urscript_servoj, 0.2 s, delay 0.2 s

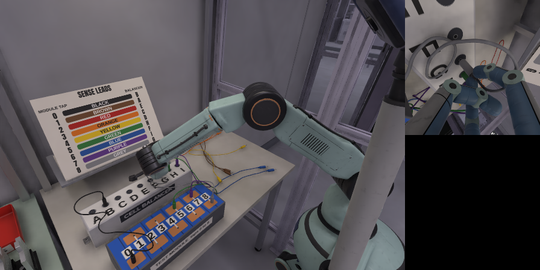R joints -44 46 77 -58 59 118, 553 323 141, 55 -40 -73, 56 -48 68, 17, tips 0 29 102, 9 4 144, -10 4 144. Torso joints 279. Base. Camera -48 664 742, 60 -59 -54, -68 -73 3
servoj([-0.7730, 0.7949, 1.3481, -1.0195, 1.0366, 2.0667])
rq_move(225)
set_thumb([0.000, 0.029, 0.102])
set_index([0.009, 0.004, 0.144])
set_middle([-0.010, 0.004, 0.144])
set_torso([0.279])
set_base([0.000, 0.000, 0.0000])

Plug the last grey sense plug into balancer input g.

servoj([-0.7723, 0.7973, 1.3477, -1.0206, 1.0351, 2.0683])
rq_move(254)
set_thumb([0.000, 0.028, 0.100])
set_index([-0.006, -0.001, 0.133])
set_middle([0.006, -0.002, 0.133])
